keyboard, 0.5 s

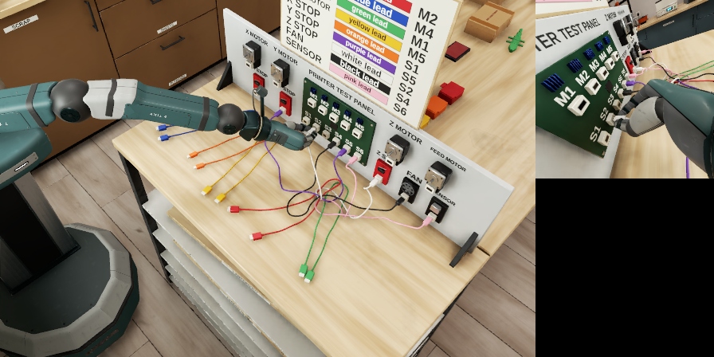R 106 930 893, 61 46 65, 66 16 -73, 0, tips 15 37 124, 16 57 126, 6 45 63. Base. Camera 1009, -1 78 62, 100 1 0

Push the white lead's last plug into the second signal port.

> r2 w5 k2 q1 l2
